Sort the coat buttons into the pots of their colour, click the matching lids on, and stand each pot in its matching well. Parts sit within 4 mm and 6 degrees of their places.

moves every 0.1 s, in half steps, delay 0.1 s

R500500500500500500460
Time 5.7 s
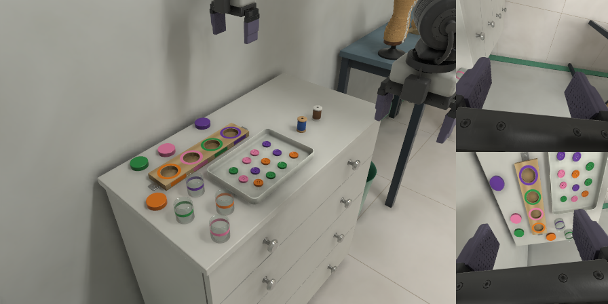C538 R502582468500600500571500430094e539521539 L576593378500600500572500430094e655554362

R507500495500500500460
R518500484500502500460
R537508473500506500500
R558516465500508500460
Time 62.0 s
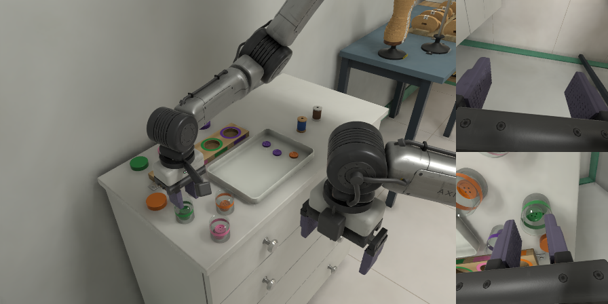C538 R471643392500600500427500431032e520591457 L539625341500600500572500430094e619586325

R563498558
R574502569
R580506572
R579506574
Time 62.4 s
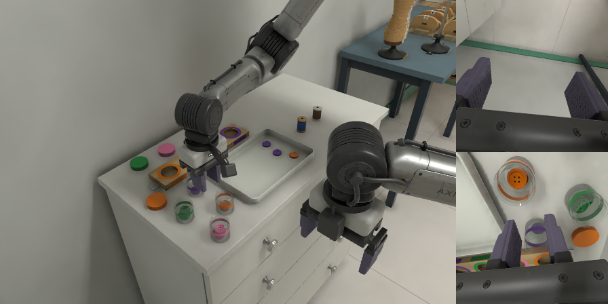C538 R485642404500600500427500431032e527593472 L539625341500600500572500430094e619586325

R579506574
R577506574
R579506574e550480585
R579506574e550472585
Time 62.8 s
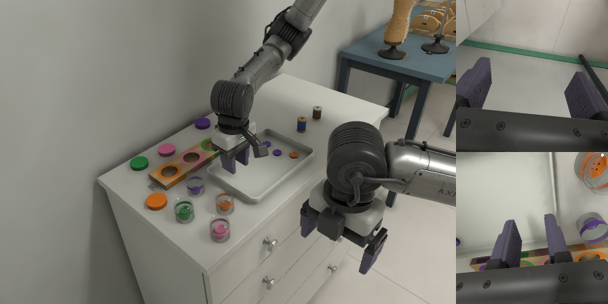C538 R501644420500600500427500431032e538592490 L539625341500600500572500430094e619586325

R579506574
R577506574
R576506570
R566508563
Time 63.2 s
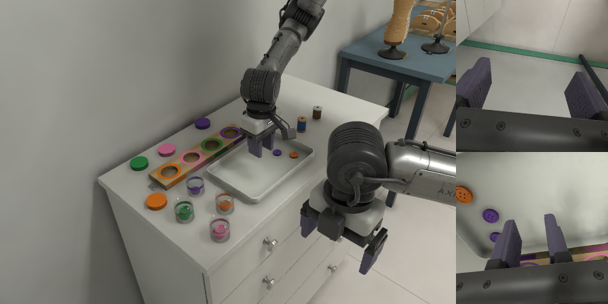C538 R518645435500600500427500431032e550585507 L539625341500600500572500430094e619586325

R552512547
R533516529e522482526
R517514514
R505508507
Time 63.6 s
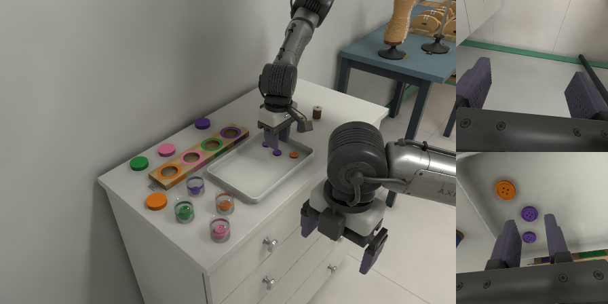C538 R528647444500600500427500431032e559580517 L539625341500600500572500430094e619586325

hold
hold
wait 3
R498500498
hold
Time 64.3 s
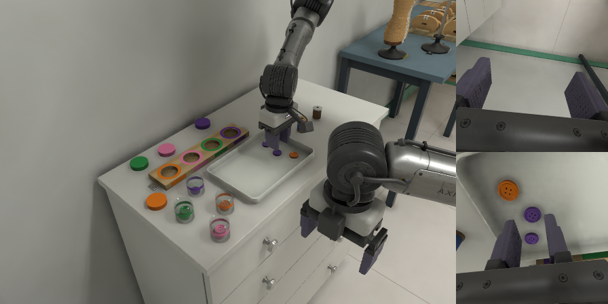C538 R528648445500600500427500431032e559579517 L539625341500600500572500430094e619586325

hold
hold
R502516500
R502532500
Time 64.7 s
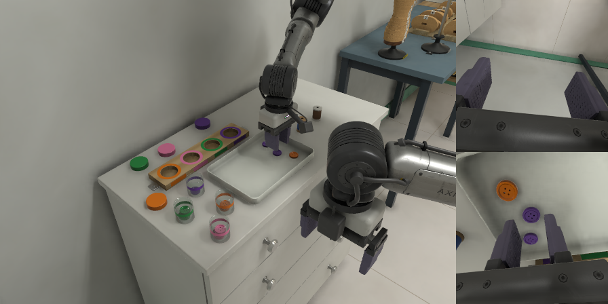C538 R528648444500600500427500431032e559580517 L539625341500600500572500430094e619586325

R502536500
R500530500
R498518500
hold
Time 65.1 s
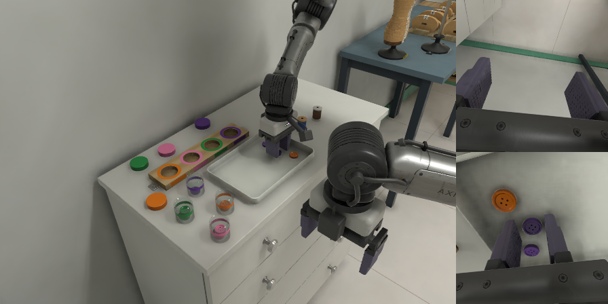C538 R528655444500600500427500431032e560582515 L539625341500600500572500430094e619586325

hold
R500500500500500500490
hold
hold
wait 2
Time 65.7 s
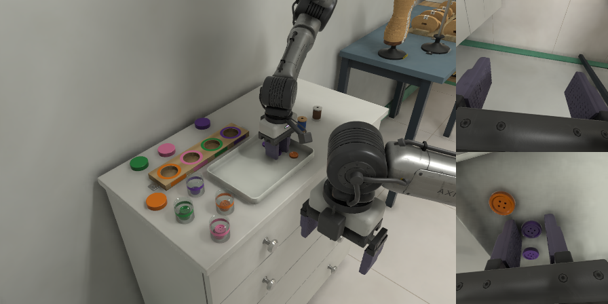C538 R528656444500600500427500431028e560582514 L539625341500600500572500430094e619586325

hold
R500498500
R494488497
R485478491
R464474478
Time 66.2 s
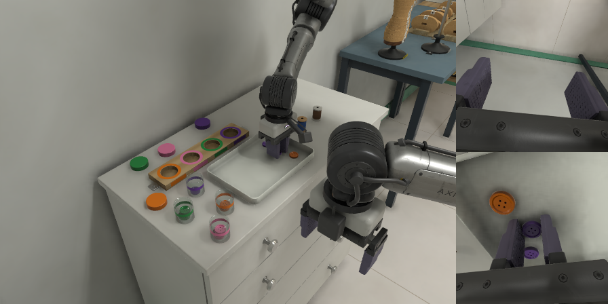C538 R528655444500600500427500431024e560582515 L539625341500600500572500430094e619586325

R443474464
R426478455e444518460
R417480448e436520450
R413482445e435520444
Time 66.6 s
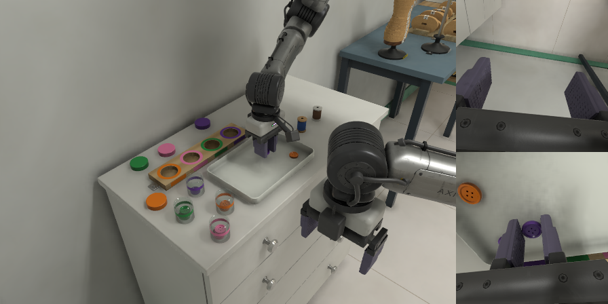C538 R517649437500600500427500431024e552584509 L539625341500600500572500430094e619586325

R413482443
R413482445
R413482445
R411484445
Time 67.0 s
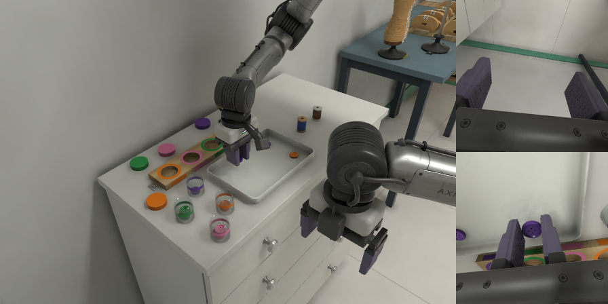C538 R499646426500600500427500431024e539588497 L539625341500600500572500430094e619586325

R413484445
R422488450
R436496460
R456508474
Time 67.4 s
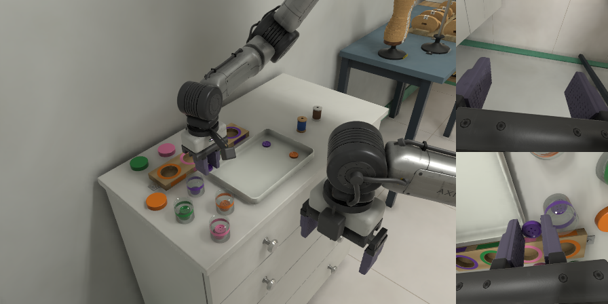C538 R481642415500600500427500431024e527590482 L539624341500600500572500430094e619586325

R477516486
R493514493
hold
hold
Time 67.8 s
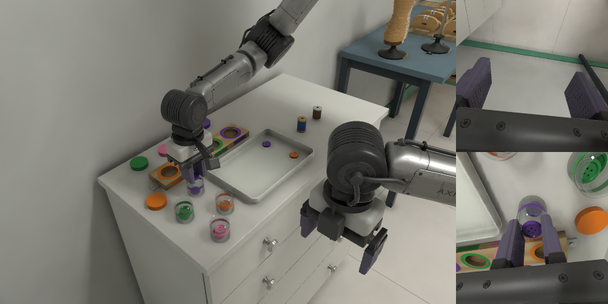C538 R475645411500600500427500431024e524590475 L539625341500600500572500430094e619586325

hold
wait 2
R500500502500500500508
hold
hold
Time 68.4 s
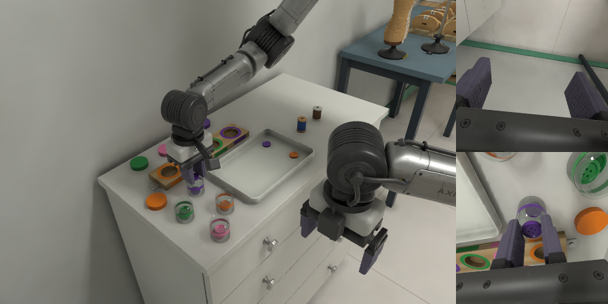C538 R475645411500600500427500431024e524590476 L539625341500600500572500430094e619586325

hold
hold
hold
R504496502
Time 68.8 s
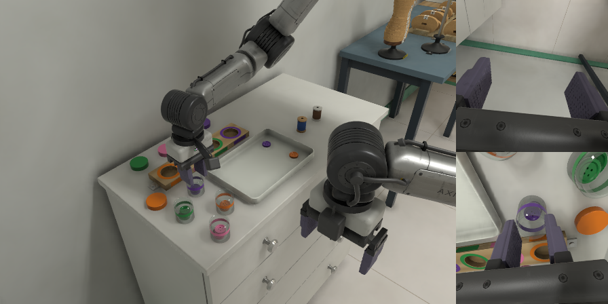C538 R475645411500600500427500431032e524590476 L539625341500600500572500430094e619586325

R511488509
R524486522
R542490540e521492554
R559498556
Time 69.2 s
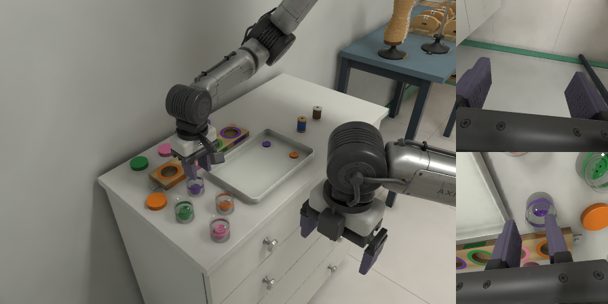C538 R478643414500600500427500431032e525590479 L539624341500600500572500430094e619586325

R570504567
R576506570
R576506570
R574506569
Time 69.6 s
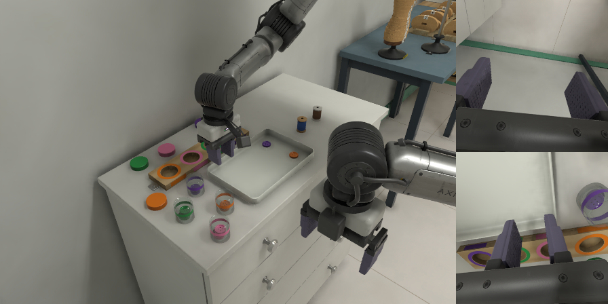C538 R493643428500600500427500431032e534587495 L539625341500600500572500430094e619586325

R576508572
R576508572e553464575
R576506570e553460571
R570508565e552460561
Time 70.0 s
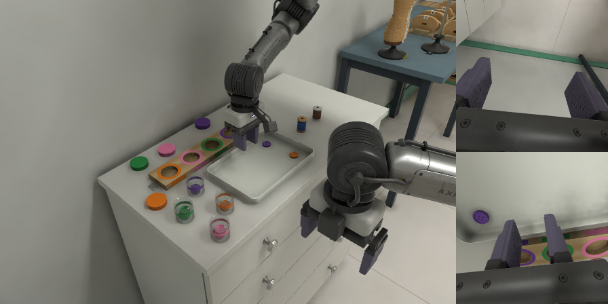C538 R509645443500600500427500431032e546581511 L539625341500600500572500430094e619586325

R563510558
R548514543
R530516527
R515514513
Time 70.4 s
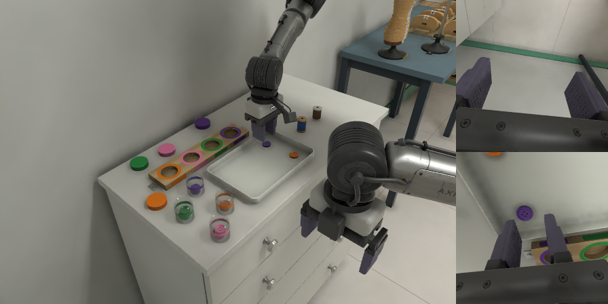C538 R520647454500600500427500431032e556574521 L539625341500600500572500430094e619586325

hold
hold
hold
R500516500
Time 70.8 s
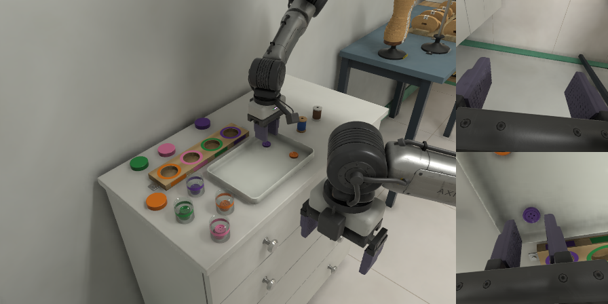C538 R522648455500600500427500431032e558574522 L539625341500600500572500430094e619586325

R500532500
R502536500
R500530498
R500518500
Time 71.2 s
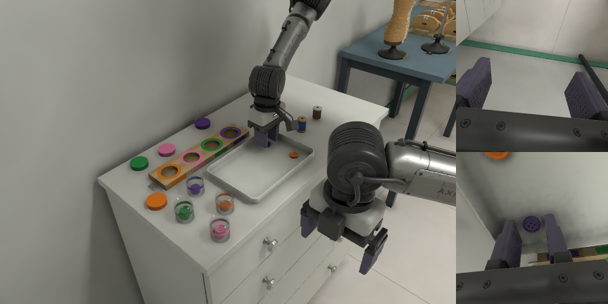C538 R522654455500600500427500431032e559576520 L539625341500600500572500430094e619586325

hold
hold
R500500500500500500490
hold
hold
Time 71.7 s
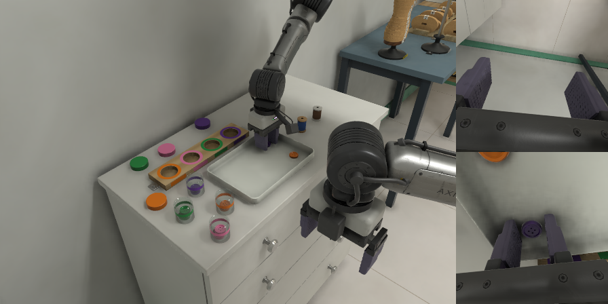C538 R522656455500600500427500431032e560577520 L539625341500600500572500430094e619586325

hold
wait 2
R500498500
R496486498
R491472493
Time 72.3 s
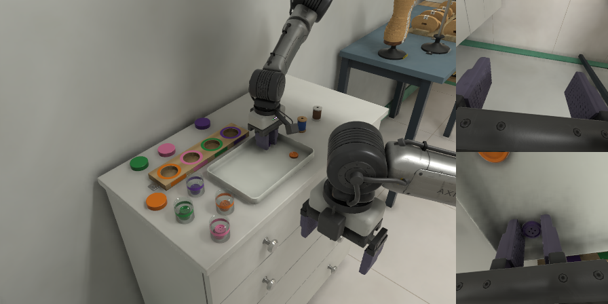C538 R522655454500600500427500431024e560577520 L539625341500600500572500430094e619586325

R474462477
R458460460e456510480
R437468440e442524460
R424480430e437534444
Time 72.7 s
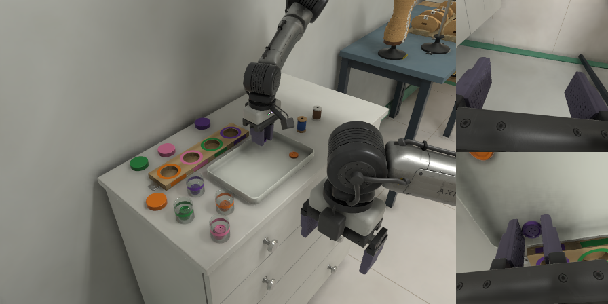C538 R517649450500600500427500431024e555577518 L539625341500600500572500430094e619586325

R421486426e438536432
R421488426e439532428
R421488426
R421488426
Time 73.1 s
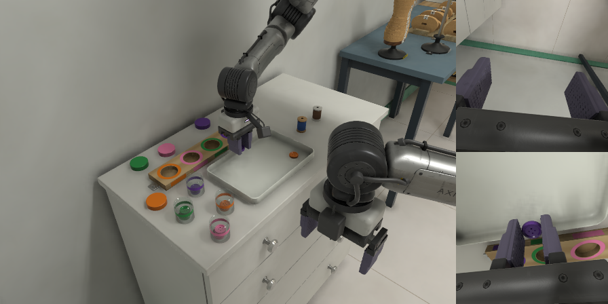C538 R501645435500600500427500431024e541584505 L539624341500600500572500430094e619586325

R421488426
R422490428
R430494435
R439500444
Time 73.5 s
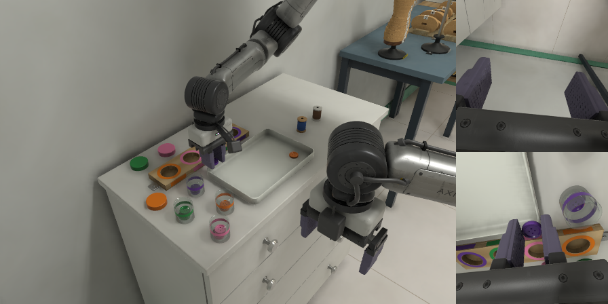C538 R484643420501600500427501431024e530589487 L539625341500600500572500430094e619586325

R459510462
R478516480
R493514493
hold
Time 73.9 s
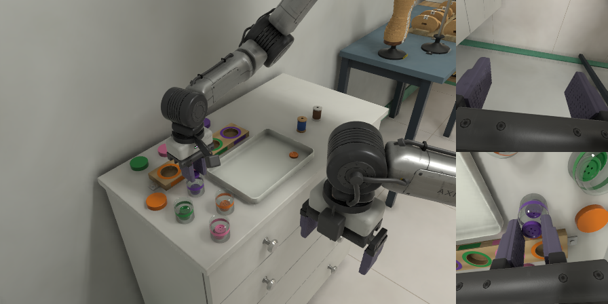C538 R475644411501600500427500431024e524590476 L539624341500600500572500430094e619586325

hold
hold
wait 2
R500500500500500500508
hold
